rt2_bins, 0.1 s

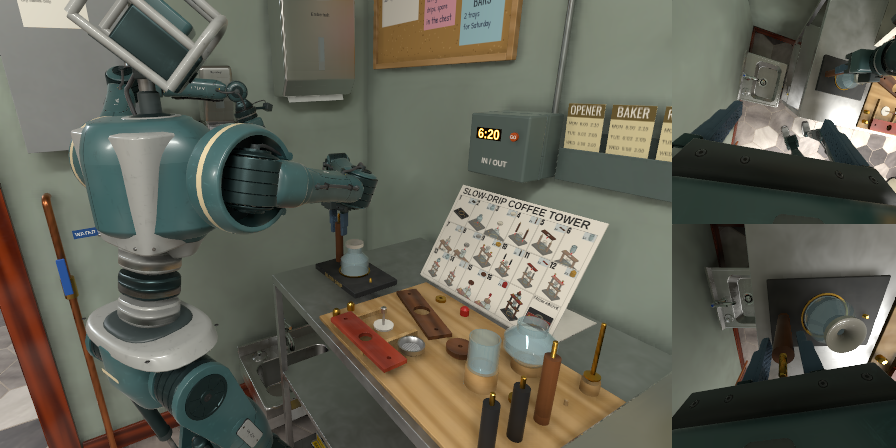R 568 -24 130, 0 0 -100, -20 -98 0, 35. L 511 226 349, 24 -19 -95, -40 -91 8, 110. Base. Camera -385 -722 566, 76 56 -33, 59 -81 -2

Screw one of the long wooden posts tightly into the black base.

0 128 128 128 128 128 172 175 128 128 128 128 128 128 0 128 128 128
